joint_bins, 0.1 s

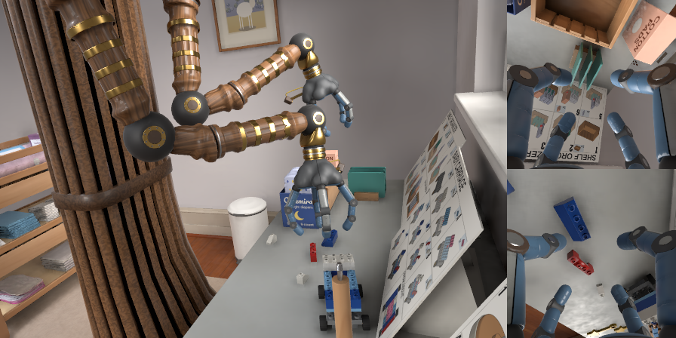R joints -6 12 -43 82 -6 -96 117, 526 46 72, 9 -23 -97, 35 -90 25, 99, tips 0 -60 179, 60 0 179, 0 59 179, -60 0 179. L joints 93 -23 -55 131 -12 -97 -72, 499 420 266, 28 14 -95, -88 42 -20, 80, tips 0 50 179, 50 0 179, 0 -50 179, -50 0 179. Torso joints 575. Camera 752 -835 526, -40 87 -29, 92 38 -13

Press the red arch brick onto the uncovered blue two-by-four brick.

128 128 128 128 128 128 128 130 128 128 128 128 128 128 128 128 128 128 128 128 128 128 128 128 128 128 128 104 128 128 128 128 128 128 128 128 128 128 128 128 128
